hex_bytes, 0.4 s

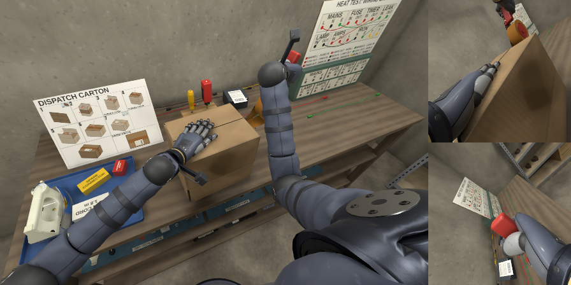R 237 305 657, -8 18 98, 94 33 2, 0, tips 16 59 101, 20 35 75, 5 34 75, -8 26 71, -18 27 73. L -46 507 421, 20 88 44, -35 48 -81, 30, tips 56 -104 74, 27 -143 97, 4 -154 102, -18 -145 97, -40 -122 85. Base. Head -28 48. Camera 692, 0 74 67, 100 0 0

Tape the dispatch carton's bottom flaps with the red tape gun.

7D47A17DB800800800FFF80A7FD7E8800800800800800800800800800800800800800800800800800800B3480D80A80B7FA7F47F8800800800800800800800800800800800800800800
